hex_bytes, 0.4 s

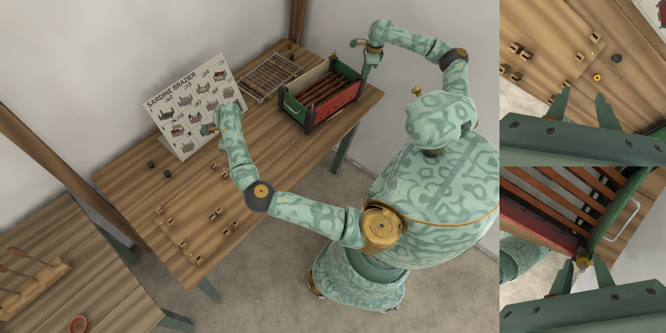R 481 939 1055, -1 100 0, 12 0 99, 34. L -98 927 630, 0 100 0, 30 0 95, 44. Base. Camera 1912, -3 85 52, 100 4 0

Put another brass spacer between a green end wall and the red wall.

7D58EF5EC7F37A760E9F07D58FA94B8097F772399B800800800
